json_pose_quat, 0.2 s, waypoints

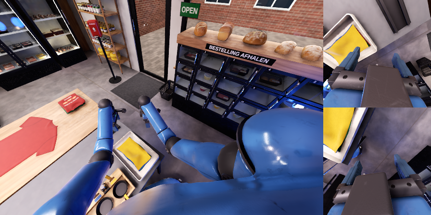R 572 -94 188, 0 0 -100, 97 -25 0, 93. L 629 135 187, -1 0 -100, 97 -24 -1, 93. Base. Camera 102 -28 903, 60 -23 -77, -36 -93 0
{"right": {"position": [0.572, -0.094, 0.188], "rotation": [0.002, 0.790, 0.614, 0.000], "gripper": 0.093}, "left": {"position": [0.629, 0.135, 0.187], "rotation": [0.003, -0.789, -0.614, 0.002], "gripper": 0.093}, "base": [0.000, 0.000, 0.000]}

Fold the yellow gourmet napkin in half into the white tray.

{"done": true}
